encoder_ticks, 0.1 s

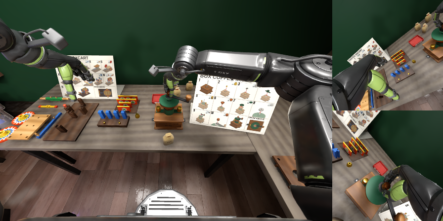R joints 105 24 -97 94 -108 66 -122, 545 -11 219, 0 -1 -100, 95 32 0, 20, tips 14 29 124, 24 63 125, 7 65 125, -10 42 56, -22 42 51. L joints 99 69 -63 118 82 -95 46, 431 300 328, 0 0 -100, -100 0 0, 96, tips 15 12 123, 21 -106 124, 4 -106 125, -13 -107 122, -28 -104 102. Torso joints 369. Base. Head 0 47. Camera 101 3 558, 69 0 -73, 0 -100 0
3239,2316,946,3121,824,2804,664,20,14,29,124,24,63,125,7,65,125,-10,42,56,-22,42,51,3173,2835,1333,3392,2978,965,2574,96,15,12,123,21,-106,124,4,-106,125,-13,-107,122,-28,-104,102,369,0,0,2048,2051,2578

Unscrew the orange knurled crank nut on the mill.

3264,2222,919,3084,787,2987,996,26,14,26,124,23,66,125,7,69,125,-10,43,56,-21,41,52,3173,2836,1333,3392,2978,966,2574,96,15,12,123,21,-106,124,4,-106,125,-13,-107,122,-28,-104,102,369,0,0,2048,2051,2578
